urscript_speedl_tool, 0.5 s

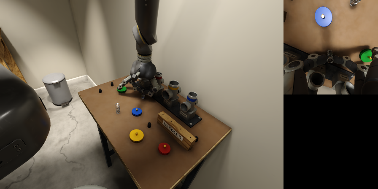R 18 421 560, 0 100 0, -89 0 46, 14, tips 0 -21 157, 30 119 161, 0 16 159, -30 119 161. Camera 458, 2 61 79, 100 -3 0

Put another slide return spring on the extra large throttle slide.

speedl(in_tool([-0.015, -0.064, -0.150, -0.02, 0.01, -0.18]), a=5)
rq_move(255)
set_thumb([0.000, 0.003, 0.001])
set_index([0.000, -0.024, 0.016])
set_middle([0.000, 0.000, 0.000])
set_ring([0.000, -0.023, 0.015])
